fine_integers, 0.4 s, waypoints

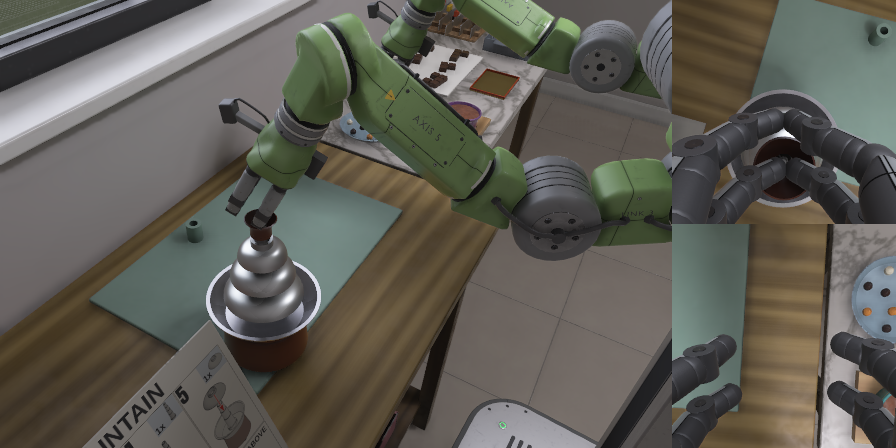R 603 -118 231, 35 5 -94, 15 -99 0, 60, tips 18 -38 147, 18 38 146, -18 38 146, -18 -38 146. L 513 391 279, 41 13 -90, 30 -95 0, 0, tips 18 6 147, 18 -7 148, -18 -5 147, -18 8 147. Base. Camera 106 842 765, 40 -65 -64, -83 -55 5
60328,-11798,23112,-30559,-2250,-5572,5967,1849,-3778,14670,1842,3789,14641,-1842,3777,14645,-1842,-3787,14629,51308,39054,27874,-29646,-4583,-6667,0,1849,599,14731,1842,-732,14780,-1842,-510,14702,-1842,849,14671,0,0,0

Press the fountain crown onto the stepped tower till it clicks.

60286,-11844,23130,-30552,-2249,-5575,6049,1849,-3846,14671,1842,3849,14643,-1842,3844,14647,-1842,-3823,14632,51557,39082,26093,-29647,-4593,-6647,0,1849,149,14484,1842,19,14432,-1842,35,14456,-1842,435,14460,11,14,2
